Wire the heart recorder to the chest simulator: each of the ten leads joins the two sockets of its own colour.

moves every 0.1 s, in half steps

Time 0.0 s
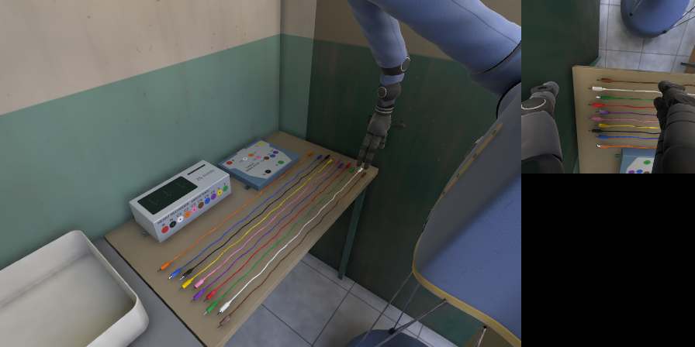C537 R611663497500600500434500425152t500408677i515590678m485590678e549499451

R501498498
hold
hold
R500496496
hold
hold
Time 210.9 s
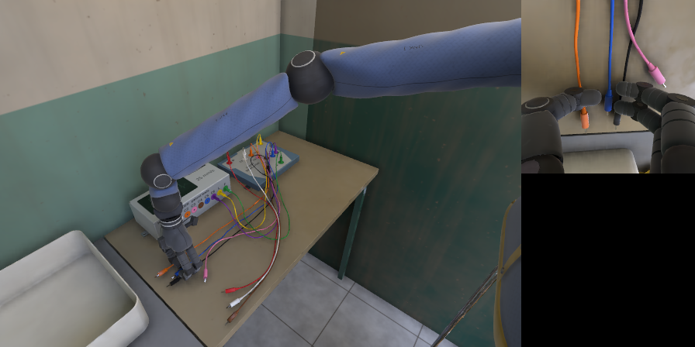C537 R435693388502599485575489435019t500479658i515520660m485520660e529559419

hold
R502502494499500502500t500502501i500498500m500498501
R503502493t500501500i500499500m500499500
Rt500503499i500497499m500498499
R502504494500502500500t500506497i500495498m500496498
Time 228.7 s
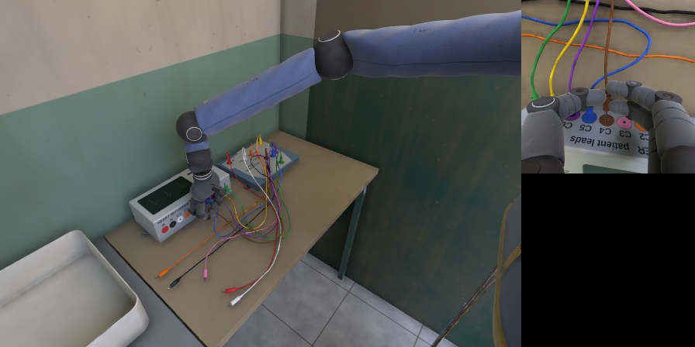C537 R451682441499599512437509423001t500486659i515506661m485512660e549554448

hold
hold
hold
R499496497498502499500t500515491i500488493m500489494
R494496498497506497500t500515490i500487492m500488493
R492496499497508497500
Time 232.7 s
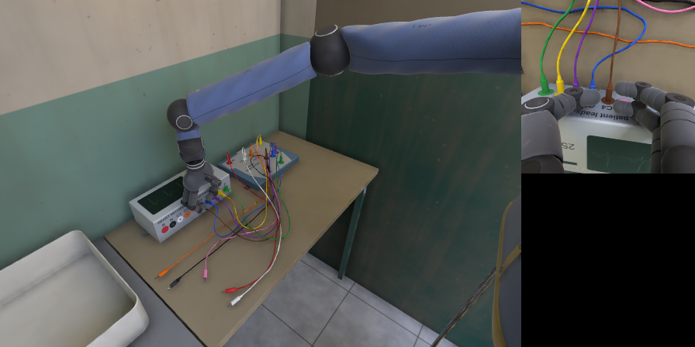C537 R447673444501599511440509420019t500478659i515519661m485519660e547549447

R513448469497440497500t500501500
R512460455496436498500
R509476441496438498500e502472505
R508488438496440498500e498478499
R507494436496442500500e493482495
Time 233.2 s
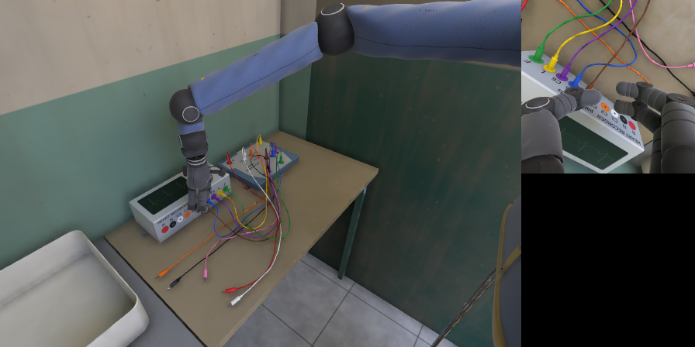C537 R449665431496600508494507400019t500479659i515520661m485520660e549539451

R506498438497444501500
R507500436497444503500
R507502436497444503500
R506498438498444504500
R505500435500444504500
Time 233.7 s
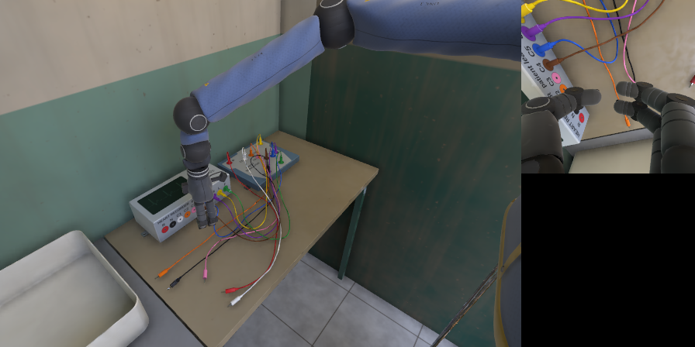C537 R451665415492600503546506411019t500479659i515520661m485520660e548535450

R505502435500444504500
R506502433502442505500e488486487
R507502436501442507500e486486488
R508504438501442507500e485486485
R506508438502444505500e482492480
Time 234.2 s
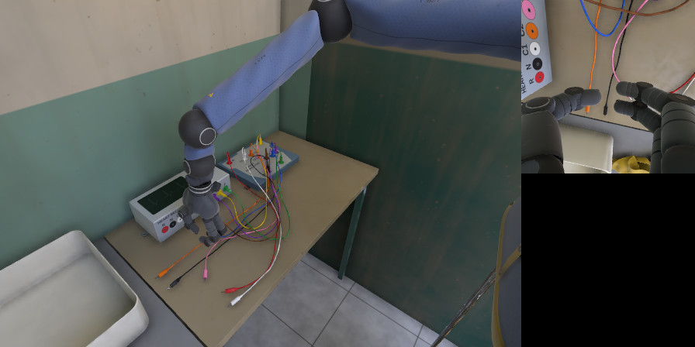C537 R452667398486599499585511449019t500479659i515520661m485520660e544530447

R506510438504446506500
R509518437504444506500
R505512441503446508500
R509518447502454505500
R507516457502462505500
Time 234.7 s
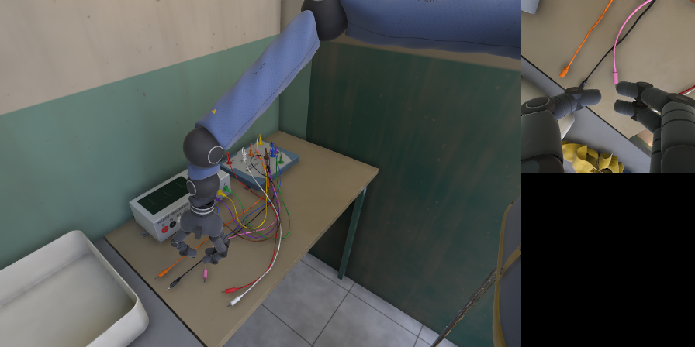C537 R453672382483598495598517497019t500479659i515520661m485520660e539529441

R504508474501478503500
hold
hold
hold
hold
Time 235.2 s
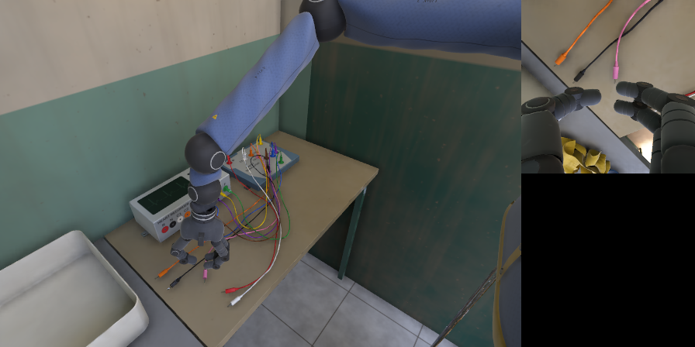C537 R453673379482598494598518506019t500479659i515520661m485520660e539529440

hold
R498518506499498493500
R497540518496498483500e479526472
R496554526497498477500e475540462
R494558526497496475500e470550451
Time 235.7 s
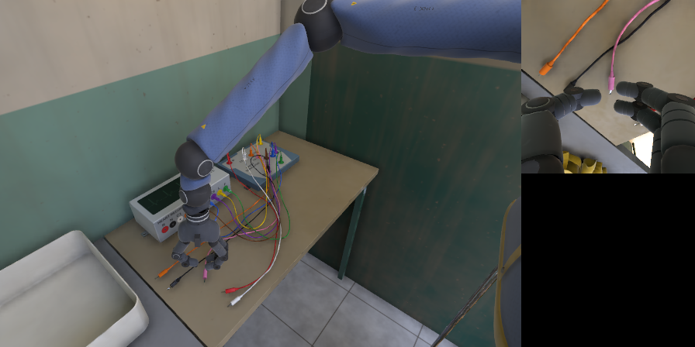C537 R453682383495599491600505508019t500479659i515520661m485520660e535533435

R499558517496496483500
R499544508
R502534505
R502524501
R501512498
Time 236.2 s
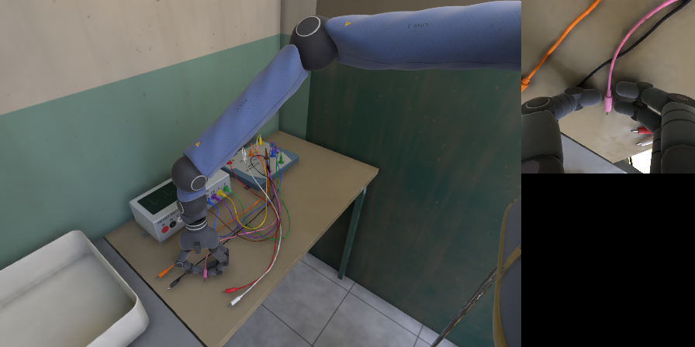C537 R453693386501599489600500509019t500479659i515520659m485520660e533543430

hold
hold
R502500496501500498500t500501500i500500501m500499500
R502498494t500503498i500499500m500497499
Rt500505497i500497499m500496498
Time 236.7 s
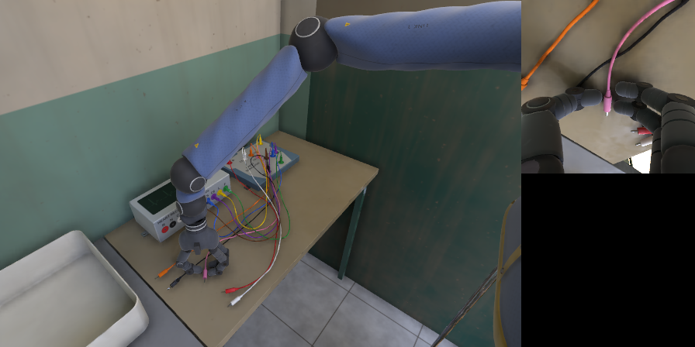C537 R453693386501599490600499509016t500481658i515519659m485518660e532543429

Rt500507496i500495498m500494497
Ri500496499
R502496496t500504499i500497499
R502496496502500501500t500503500i500497500m500497500
Rt500501501i500499501m500498500
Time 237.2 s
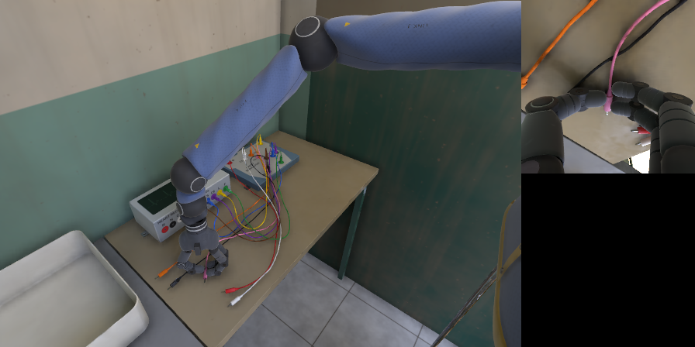C537 R453693385501600490600500509005t500486656i515514658m485514659e532543429

Rt500499501i500501501m500499500
Rt500500501i500500501m500498500
hold
hold
Rt500501500
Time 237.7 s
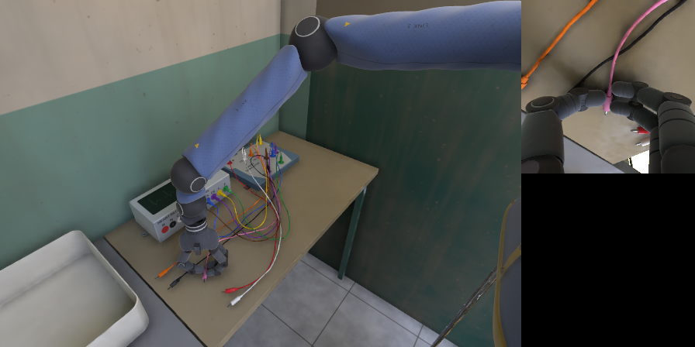C537 R453693386501600490600500509005t500486657i515514659m485513659e532543429

Rt500502500i500499500m500498500
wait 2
R501500498
hold
Rt500502499i500499500m500497499
Rt500503499i500498500
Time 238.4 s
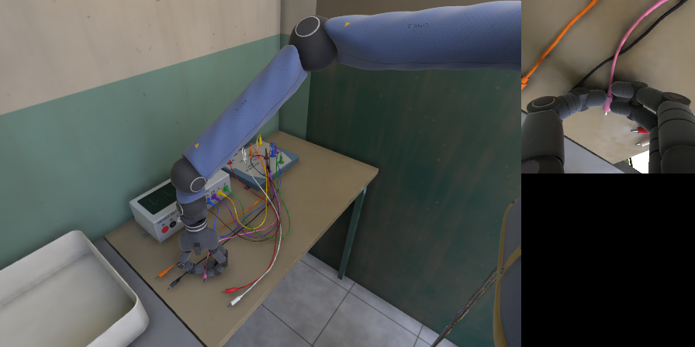C537 R453693386501600490600500509004t500487657i515513659m485513660e532543429

Rt500504498i500498499m500496498
R501498498t500505498i500497499m500495498
Rm500494498
hold
Rm500495498
Ri500497499m500494498
Rt500506497m500494497
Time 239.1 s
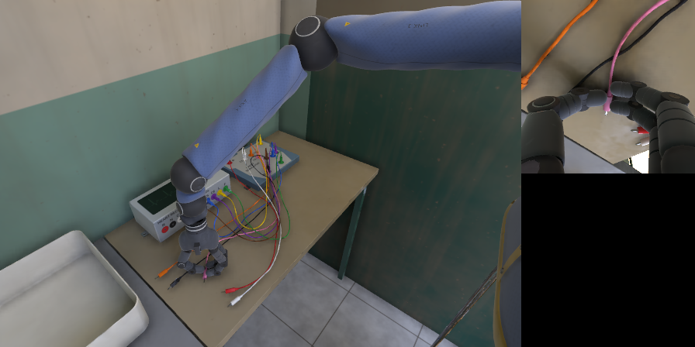C537 R453693386501600490600500509003t500487658i515512659m485513660e532543429

Ri500496498m500493497
hold
hold
R501486498t500509495i500494497m500491496
R501474498500502500500t500510495
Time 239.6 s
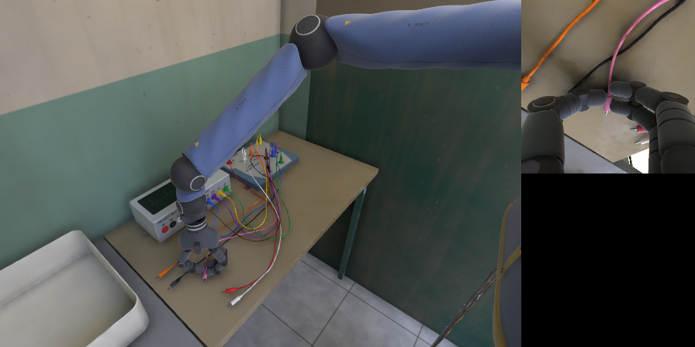C537 R453691386501600490600500509003t500487658i515511659m485513660e532542430

R501458498500510500500t500507496i500496498m500492496
R503448499501520498500m500492496
R502444501500532496500t500507496
R500446504500544494500t500508496i500495498
R499456517502552494500t500509495m500491496e512494518
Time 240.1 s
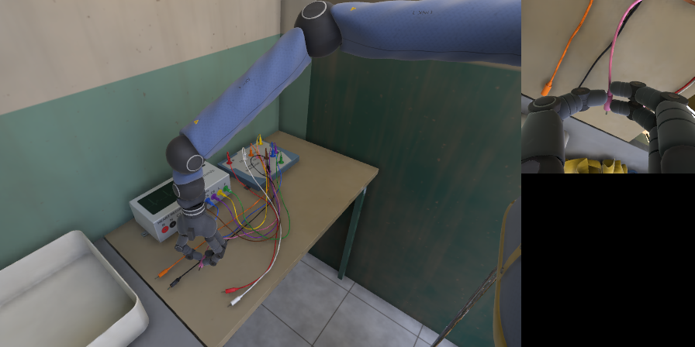C537 R453678387501600490598497480003t500487659i515511659m485514661e536536435

R500466532503554497500t500510494i500494497m500490495e514498523
R498476542503556497500i500493496m500489494
R501484546503558497500
R500490548503560497500
R499492549505560498500
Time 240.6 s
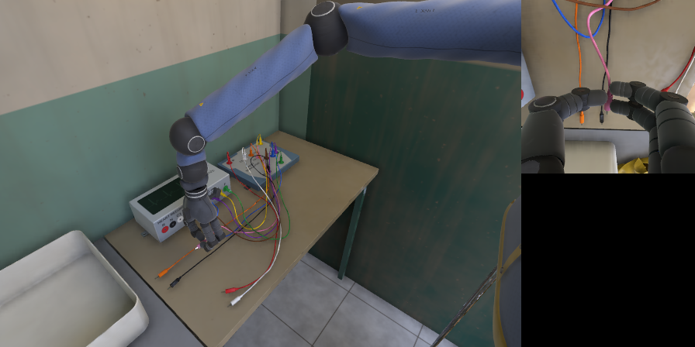C537 R453673400498600493572497431002t500488659i515511659m485514661e542538443

R499494549505560498500
R500496548504562500500
R500496548504562500500e514516514
R500494548506560500500
R497492549507560499500
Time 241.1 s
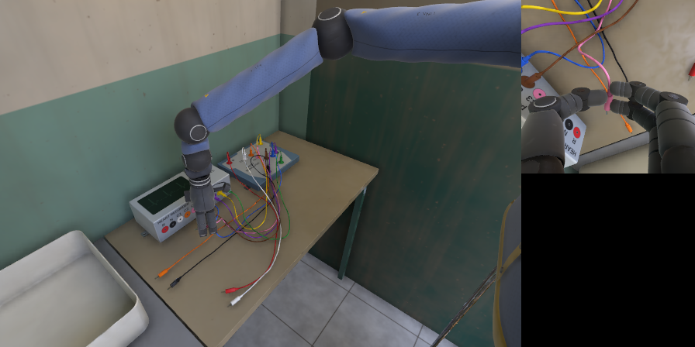C537 R453672414496600499522500402002t500488659i515511659m485514661e547542449

R498496547507558499500
R498500547506558500500
R496502546508560501500
R494506547508560501500
R490514541507560503500
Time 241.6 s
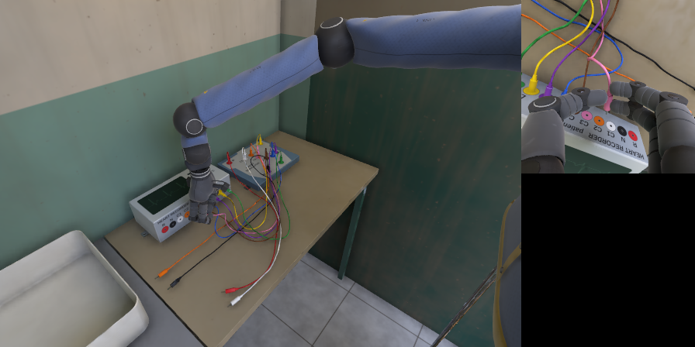C537 R452673428498600507466505406002t500488659i515511659m485514661e550547450

R487526531509560504500e484534476
R480532522509556504500e474532463
R476536516506536502500e472536458
R479532515
R487516510
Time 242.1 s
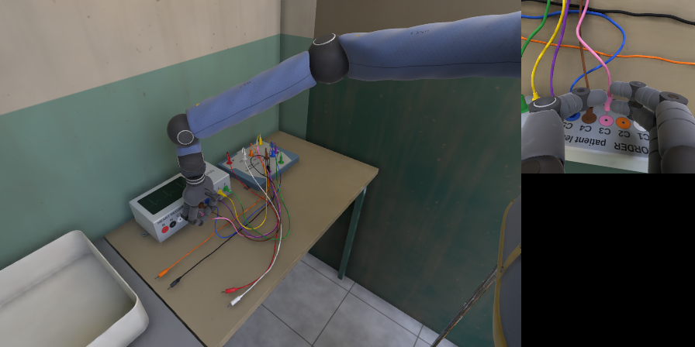C537 R447682435499599511437508423002t500488659i515511659m485514661e545555443

R497502501502500501500i500494497m500490495
R501496498t500508495i500495497
Rt500507496i500495498m500491496
Rt500508495
R497496497501502503500t500510494i500494497m500490495
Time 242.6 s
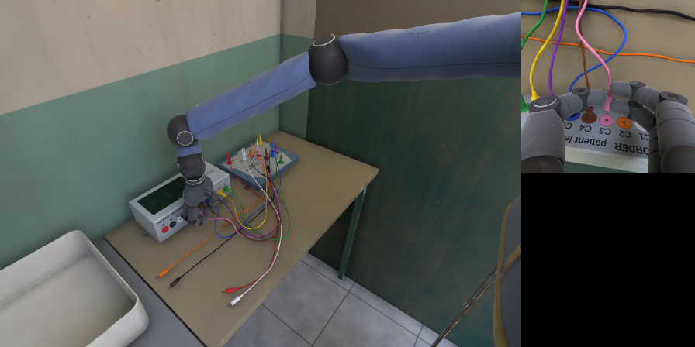C537 R446682435499599512437509423002t500487659i515511659m485514661e545556443

R494496498503504503500m500489495
R493496501503504503500
R494496504i500493497
R494496504
R494496504
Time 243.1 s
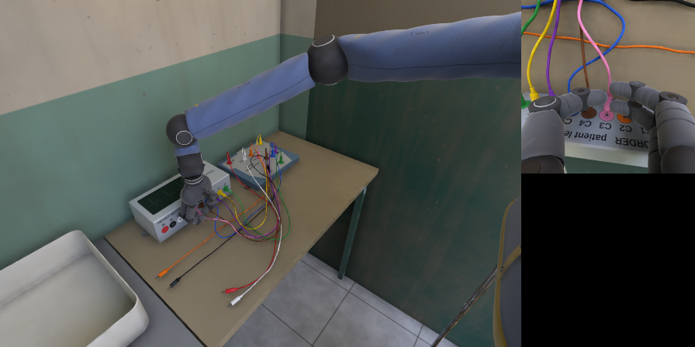C537 R444682436497599513435508425002t500487659i515511660m485513661e544556442

R494498504
R492498503
R491498505t500511494i500493496
R491496507t500512493i500492495m500487493
R491496507t500513491i500491494m500486492
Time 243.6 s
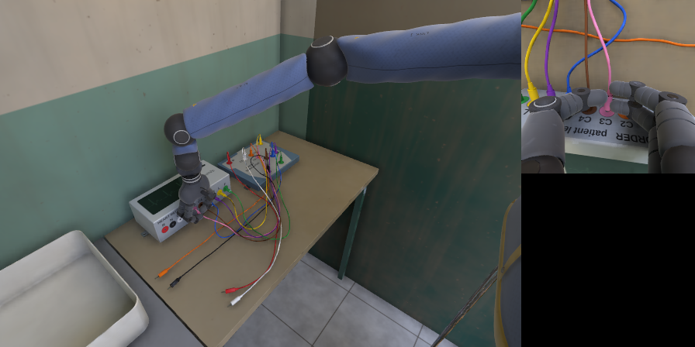C537 R442682438498599513435508425002t500488659i515511660m485514662e543556441

R491498507t500515490i500489493m500485491
R487498510
R487496512m500485492
R487498510
hold
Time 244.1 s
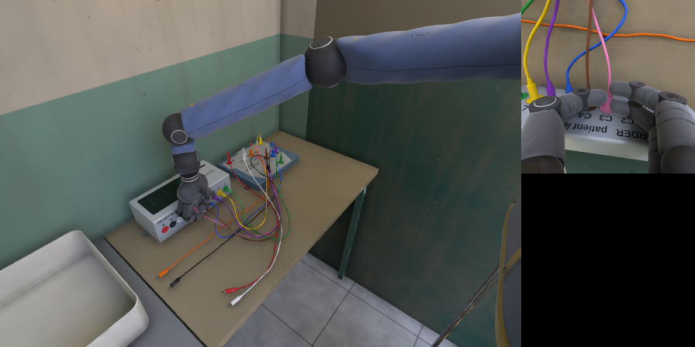C537 R441682439498599513435509425002t500488659i515511660m485513662e542556439

hold
R497498503
R497498501i500490494
R498498499t500510493i500493496m500489494
Rt500501497i500501498m500497497
